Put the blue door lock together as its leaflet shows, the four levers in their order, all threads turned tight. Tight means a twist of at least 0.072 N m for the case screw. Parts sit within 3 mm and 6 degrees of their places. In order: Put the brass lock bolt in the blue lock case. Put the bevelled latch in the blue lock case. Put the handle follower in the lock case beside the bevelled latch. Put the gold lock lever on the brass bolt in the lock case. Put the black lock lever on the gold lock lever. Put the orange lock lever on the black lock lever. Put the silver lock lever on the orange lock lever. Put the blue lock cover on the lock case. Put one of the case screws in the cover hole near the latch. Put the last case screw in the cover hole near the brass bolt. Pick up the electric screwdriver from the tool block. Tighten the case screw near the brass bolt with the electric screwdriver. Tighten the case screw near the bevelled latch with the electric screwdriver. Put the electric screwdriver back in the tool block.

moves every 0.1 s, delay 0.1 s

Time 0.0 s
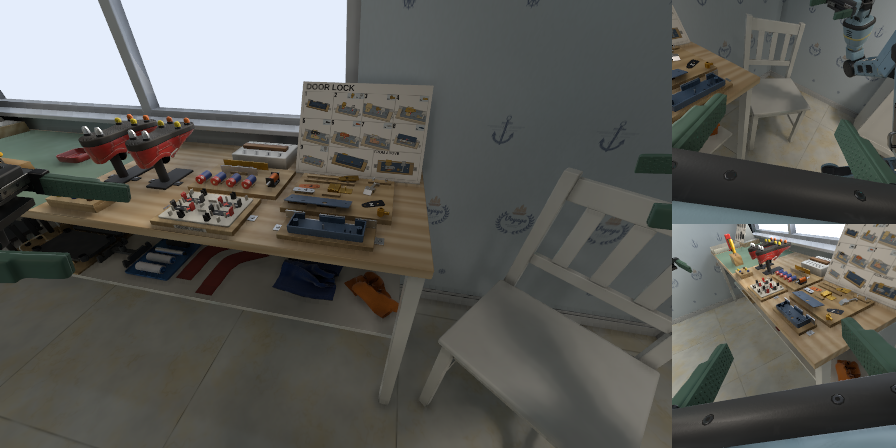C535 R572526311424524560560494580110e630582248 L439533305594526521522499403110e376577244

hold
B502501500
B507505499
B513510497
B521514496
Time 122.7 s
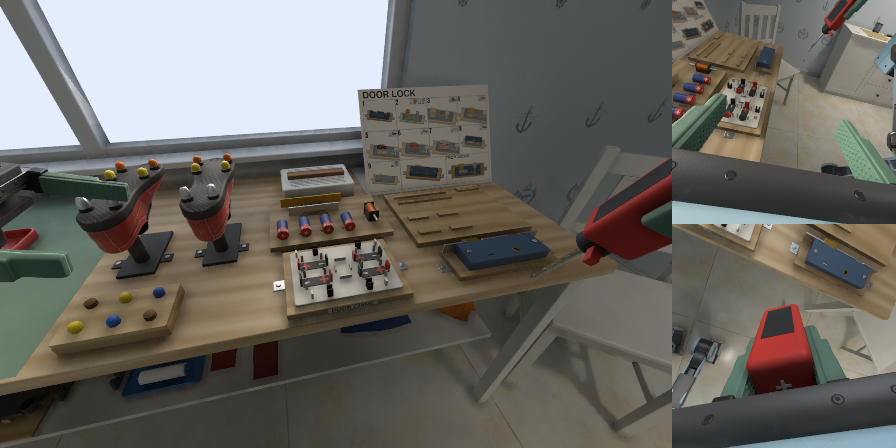C535 R559524295499593538567473569042e627491241 L439532305594526521522499403110e376577244

B505512512
B506515516
B507518519
B508520522
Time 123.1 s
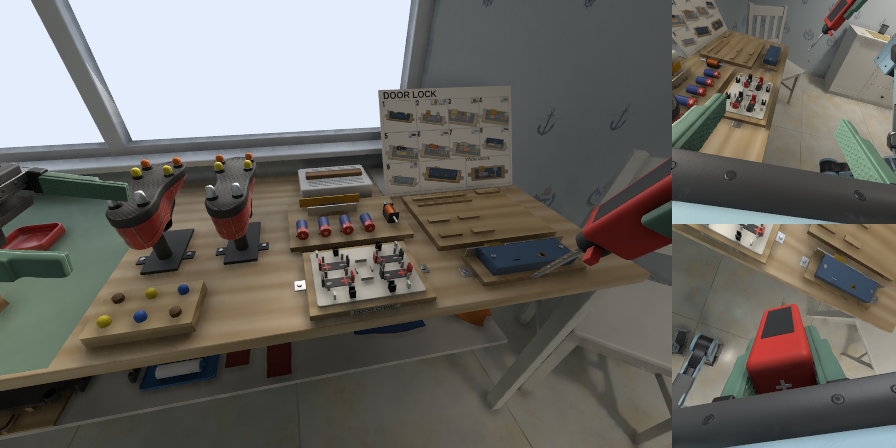C535 R559524295499593538567473569042e628491240 L439532305594526521522499403110e377577245

B509522524
B510525527
B511528529
B512530532
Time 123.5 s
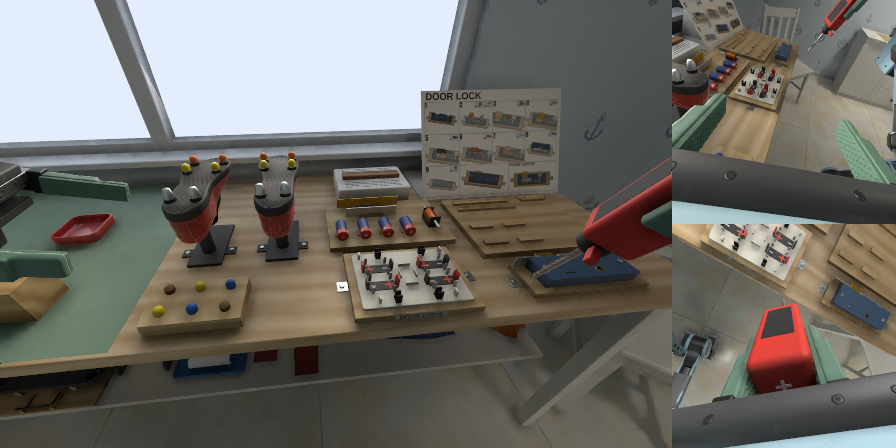C535 R559524295499593538567473569042e628491240 L439532305594526522522499403110e377577245

B513531534
B514533536
B514535537
B514537539
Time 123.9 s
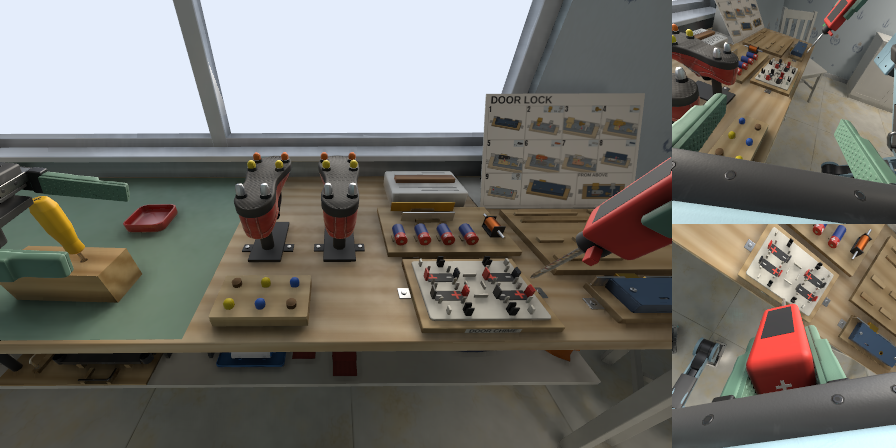C535 R559524295499593538567473569042e629491239 L439532305594526522522499403110e378576245

B515538540
B515539541
B516540542
B516540543
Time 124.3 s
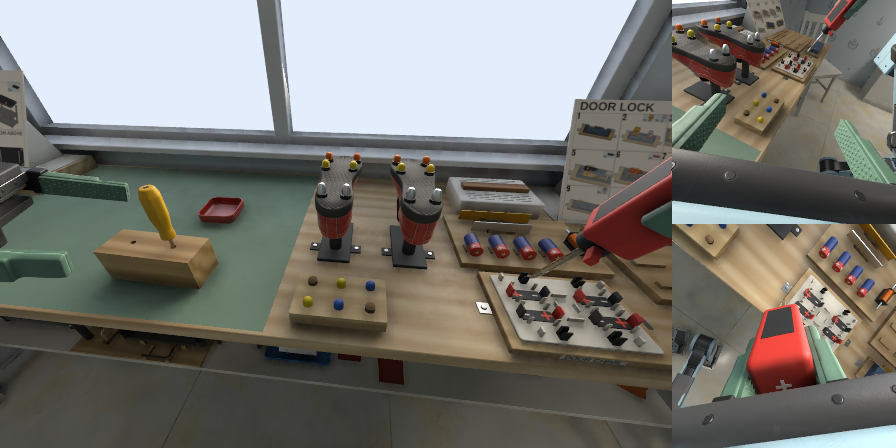C535 R559524295499593538567473569042e629491239 L439532305594526521522499403110e379576245

B516541544
B516541544
B516541543
B516540543
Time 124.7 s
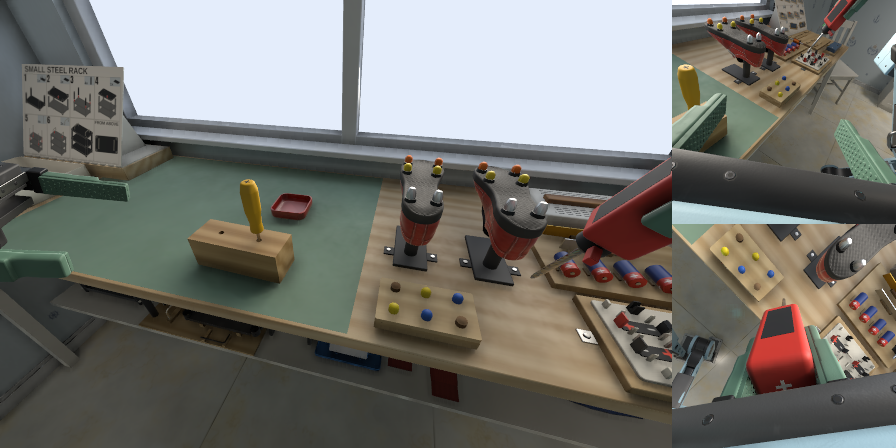C535 R559524295499593538567473569042e629491239 L439532305594526521522499403110e379576245

B515540543
B515539542
B515538540
B515536539
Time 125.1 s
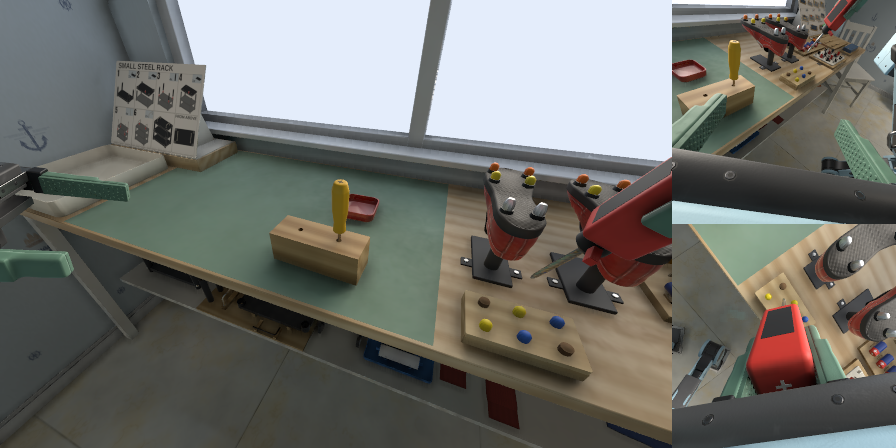C535 R559523295499593538567472569042e629491239 L439532305594526521522499403110e379577245

B514535538
B513534536
B513532534
B512530532
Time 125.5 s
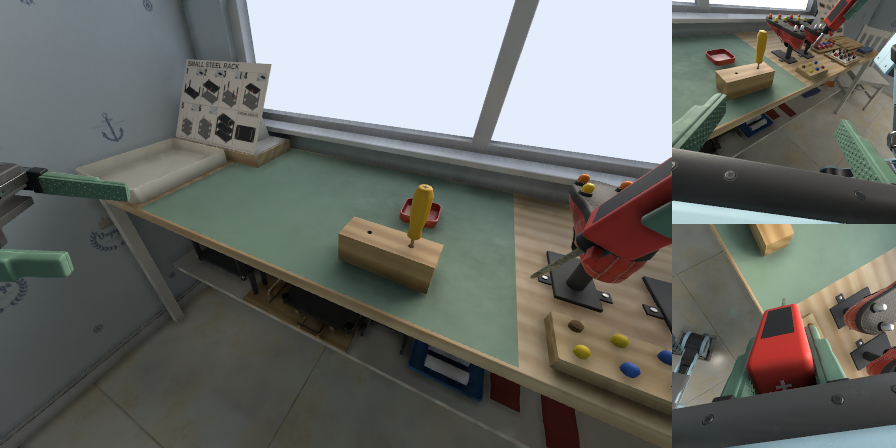C535 R559524295499593538567473569042e629491239 L439532305594526521522499403110e378576245

B511528529
B510525527
B509523525
B508520522
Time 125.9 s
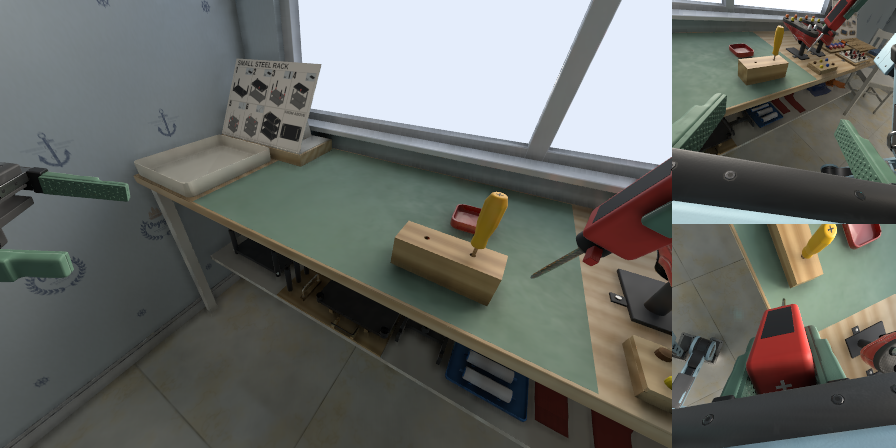C535 R559523295499593538567472569042e628491240 L439532305594526521522499403110e378577245

B508517519
B507515516
B505512513
B504509510
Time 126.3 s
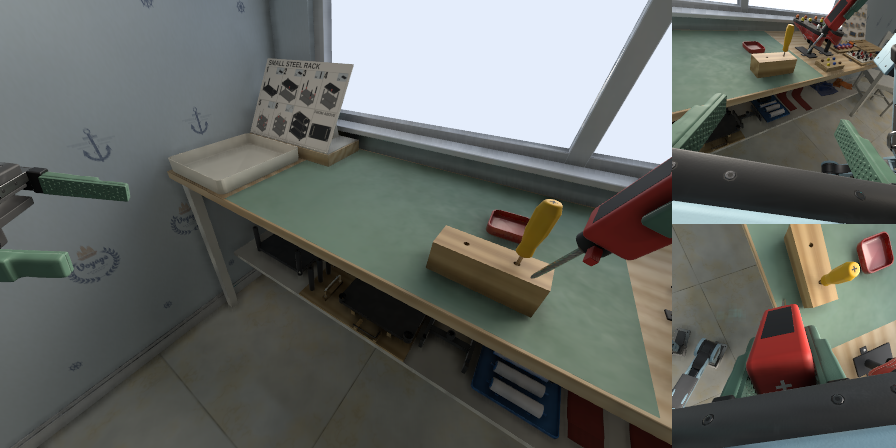C535 R559524295499593538567473569042e627491240 L439532305594526521522499403110e377576244

B502506506
B501503503
hold
hold
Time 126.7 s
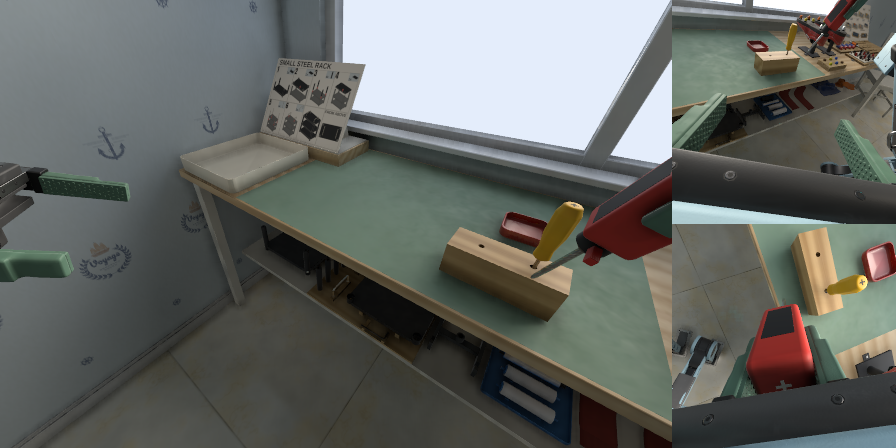C535 R559523295499593538567472569042e627491241 L439532305594526521522499403110e376577244

hold
hold
R500499501
R501501511498500500500
R502503523495500500500
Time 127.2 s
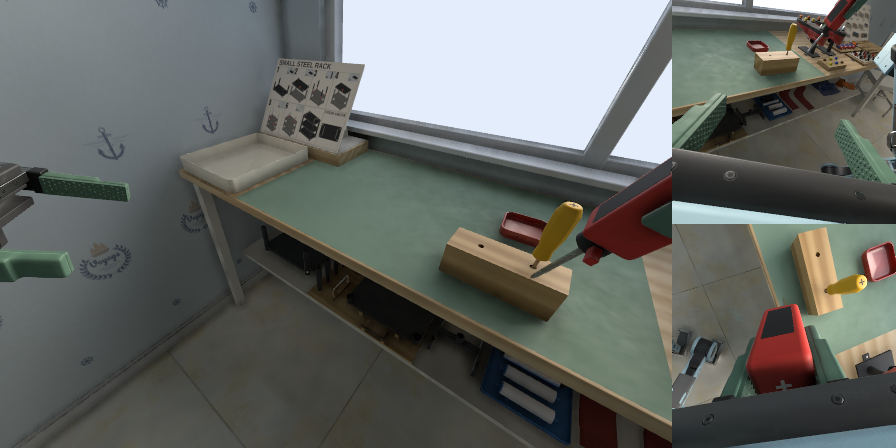C535 R559523295499593538567472569042e626491241 L439532305594526521522499403110e376577244

R503504536492499499500
R504505545491499499500
R504506549490499499500
R504506549490499499500
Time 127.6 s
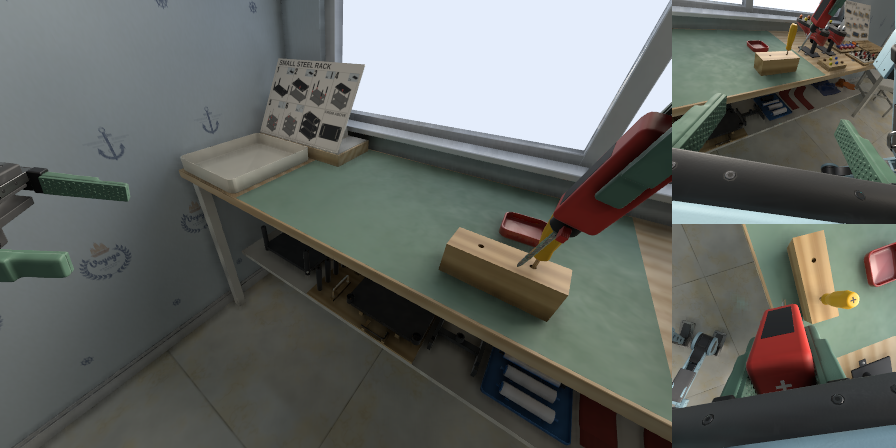C535 R560525309500596527566480572042e621488250 L439532305594526521522499403110e376577244

R504506549490499499500
R504506549490499499500
R504505548490499500500
R504506545491499500500
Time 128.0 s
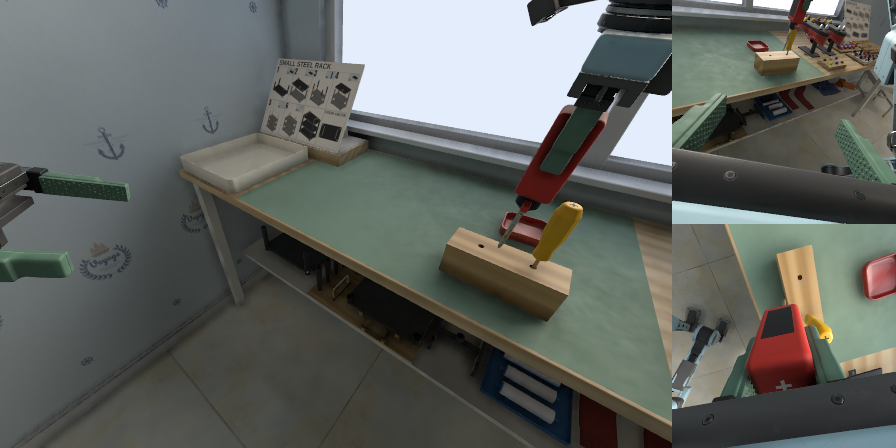C535 R562528331500599511565491576042e609484265 L439532305594526521522499403110e376576244

R503510533494499499500
R501513518497499499500
R500508506499500500500
hold
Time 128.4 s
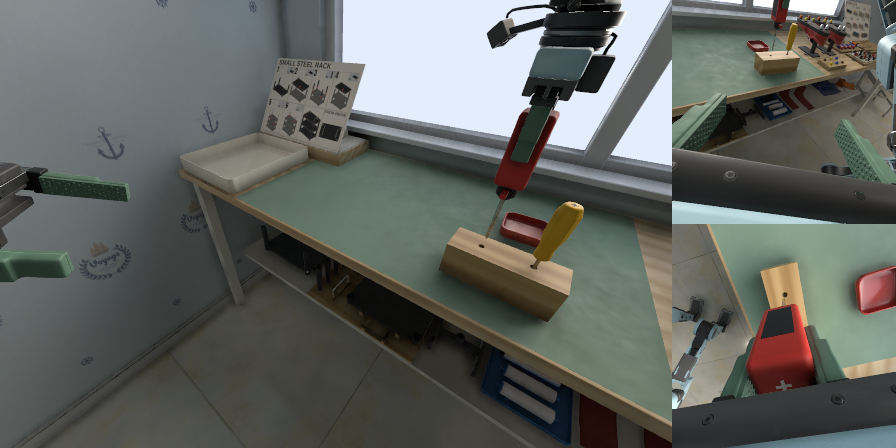C535 R563533345501600500564499577042e600486277 L439532305594526521522499403110e376576243

R500499500
hold
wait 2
R501498499
hold
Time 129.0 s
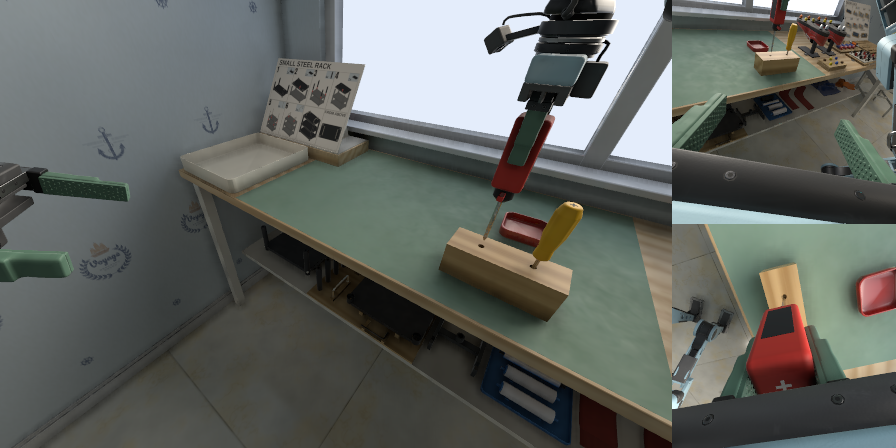C535 R563534345501600500564499577042e600487278 L439532305594526521522499403110e376576244

hold
hold
R499508501
R499518501
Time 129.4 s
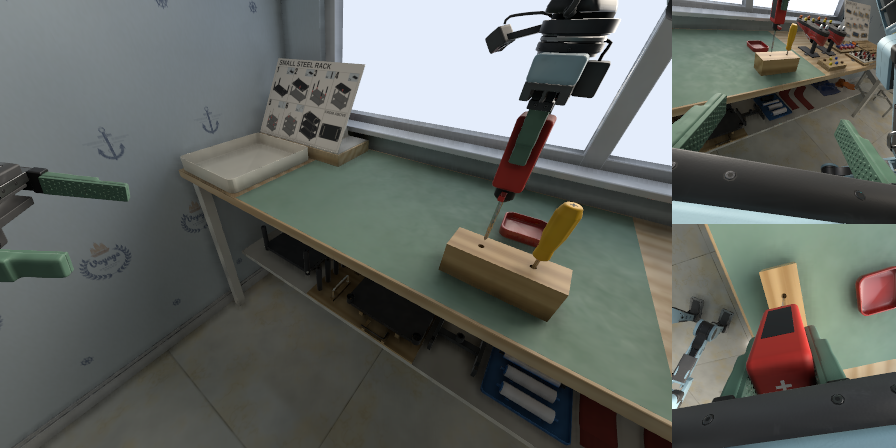C535 R563534345501600500564499577042e600487278 L439532305594526521522499403110e376577244

R500525501
R500527500e508511504
R500528499
R500526500
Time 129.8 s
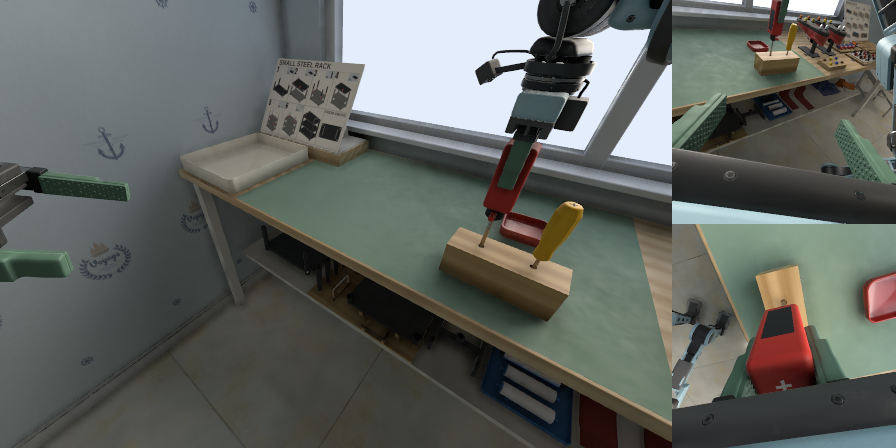C535 R563545345501600500564499577042e602489279 L439532305594526521522499403110e376576244

R500519500
R500512500
R500505499
hold
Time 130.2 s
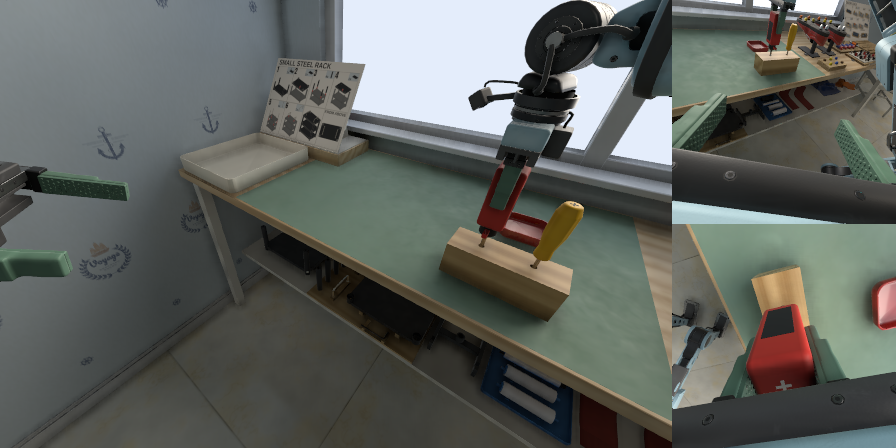C535 R563553346501600500564499577042e604492280 L439532305594526521522499403110e376576244

hold
R500499500500500500516
hold
R500500500
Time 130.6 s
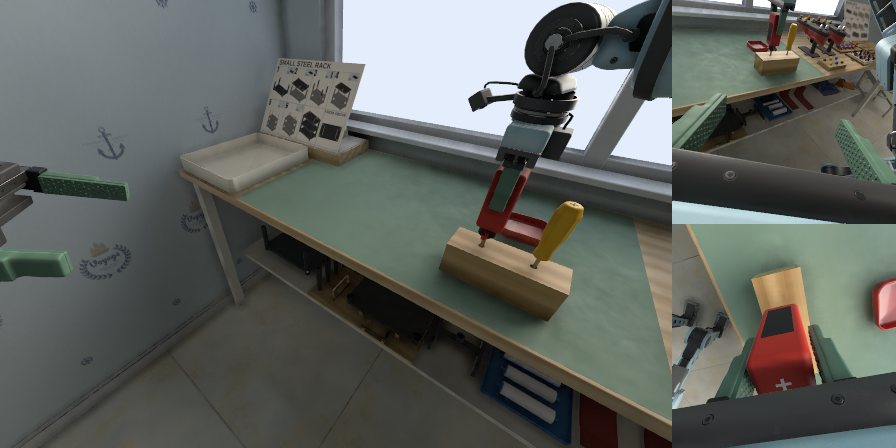C535 R563553345500600500564499577056e604493280 L439532305594526521522499403110e376576244

hold
R500499500
R500489500
R500477500
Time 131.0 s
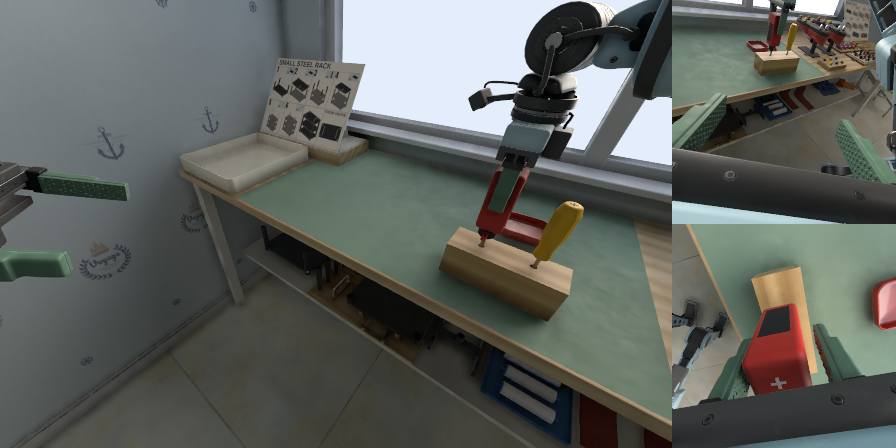C535 R563552345501600500564500577058e604493280 L439532305594526521522499403110e376576244

R499468500
R499464499501500500506
R500466495505500500500
R501472491510500500511
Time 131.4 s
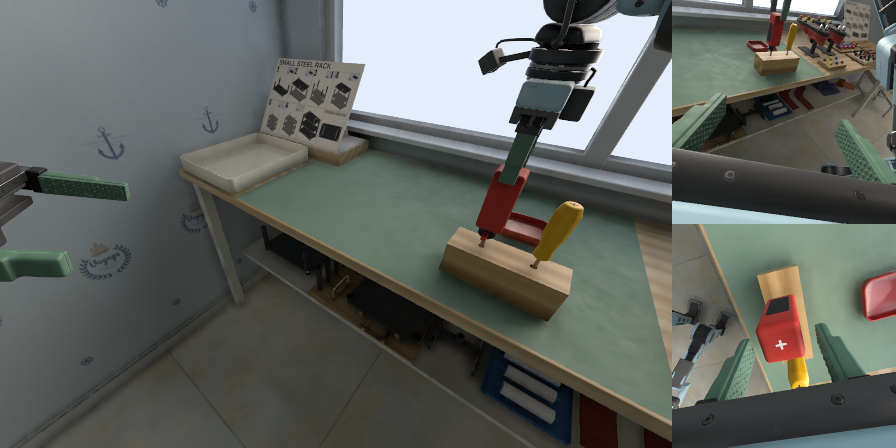C535 R563538345500600502564498577064e602489278 L439532305594526521522499403110e376576244

R500479487515500500500
R500484485517500500507
R499487485516500500500
R499489487514500500500
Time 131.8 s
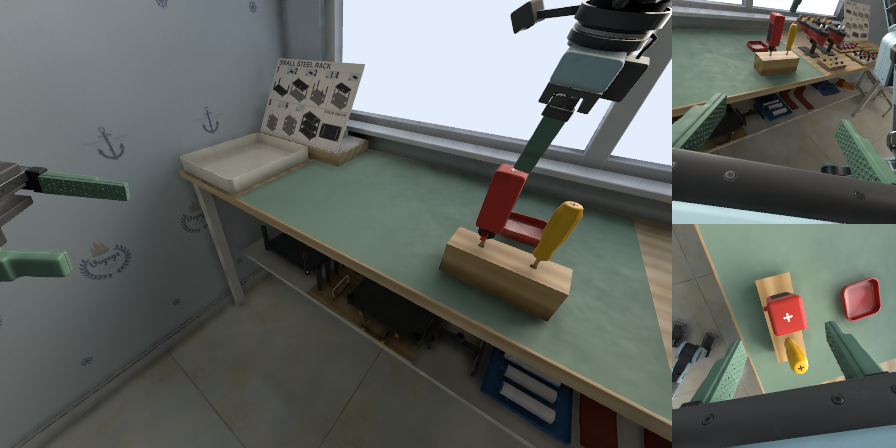C535 R563530340501597524564481575080e608485267 L439532305594526521522499403110e376576244

R499493492509500500500
hold
hold
hold
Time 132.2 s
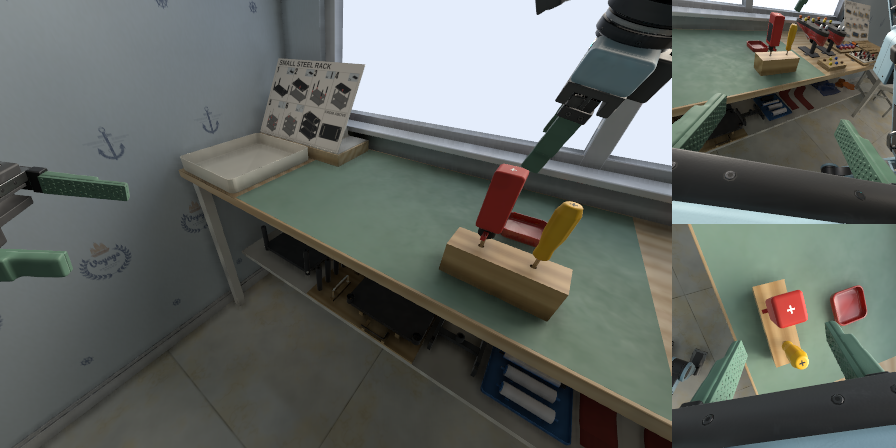C535 R563527337500594534564473572080e613485261 L439532305594526521522499403110e376576244

hold
hold
hold
hold
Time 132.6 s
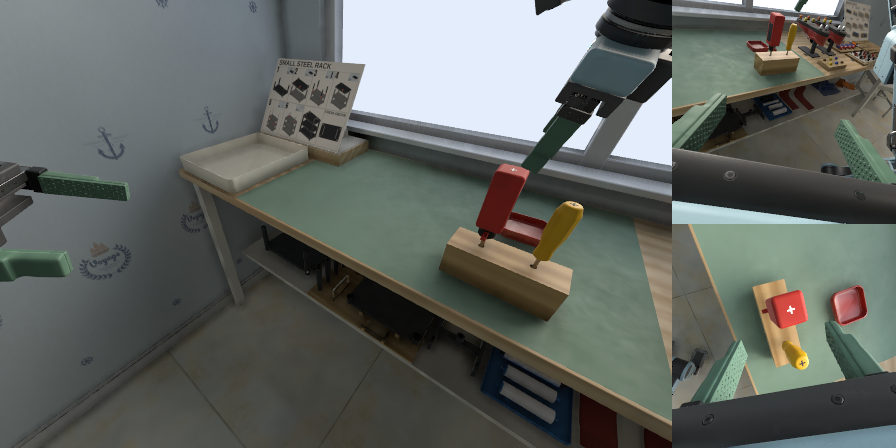C535 R563527337500594534564474572080e613485261 L439532305594526521522499403110e376576244

hold
hold
hold
hold
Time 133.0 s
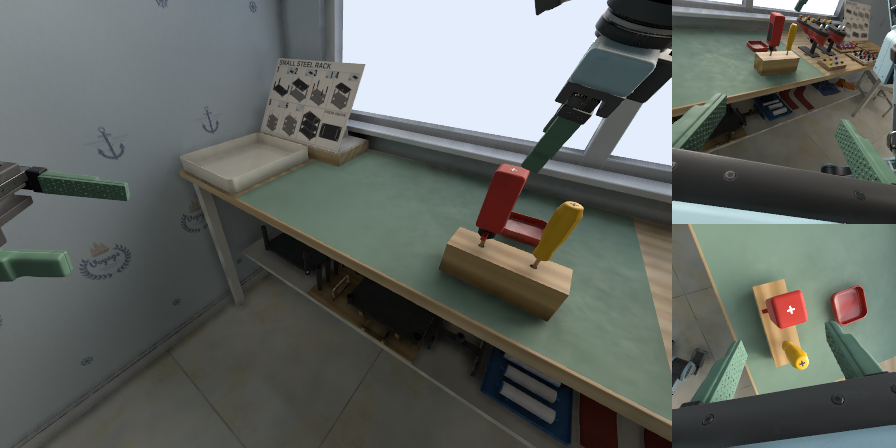C535 R563527337500594534564474572080e613485261 L439532305594526521522499403110e376576244

done
